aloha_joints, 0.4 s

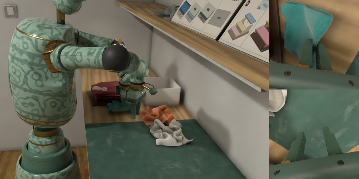R joints 122 54 -127 125 -112 80 -102, 411 -245 132, 0 1 -100, -57 -82 0, 36. L joints 91 4 -104 96 121 -122 135, 404 31 67, 2 37 -93, -3 -93 -37, 9. Torso joints 271. Base. Camera 135 -1417 693, 21 92 -35, 98 -20 5
[1.585, 0.070, -1.808, 1.675, 2.118, -2.132, 2.352, 0.08, 2.135, 0.940, -2.209, 2.177, -1.954, 1.391, -1.773, 0.33, 0.271, 0.000, 0.000, 0.000]

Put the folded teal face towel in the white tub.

[1.756, 0.121, -1.791, 1.786, 2.300, -2.234, 2.333, 0.05, 2.137, 0.941, -2.209, 2.179, -1.954, 1.392, -1.774, 0.33, 0.271, 0.000, 0.000, 0.000]
